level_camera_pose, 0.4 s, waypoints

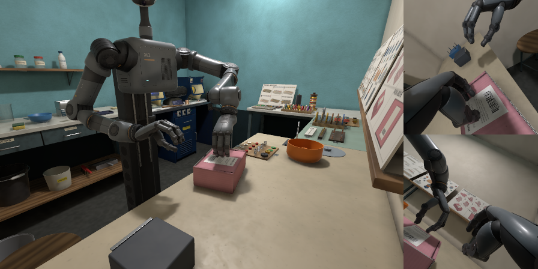R -85 217 602, 77 56 -31, 52 -83 -22, 26, tips 16 25 123, 25 68 124, 6 68 124, -14 68 121. L 71 272 669, 5 100 -2, 36 0 93, 31, tips 17 -23 124, 26 -71 125, 6 -70 124, -15 -71 121. Base. Camera 1204, 0 30 96, 100 1 0
R479554401577556469552417478026t500500500i500500500m500500500r500500500 L518568417505600498536500593031t500500500i500500500m500500500r500500500 B500500500

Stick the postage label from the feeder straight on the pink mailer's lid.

Ri500499500m500500499 L517574418505600498536500593031
